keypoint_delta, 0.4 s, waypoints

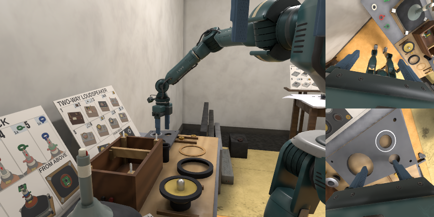R -3 349 1054, 0 100 -2, 51 2 86, 72. L 131 -27 285, 0 100 0, -38 0 93, 110. Base. Camera 417, 0 23 97, 100 1 0

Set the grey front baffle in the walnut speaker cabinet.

R496540502517503501517496501 L500500500 B500500500
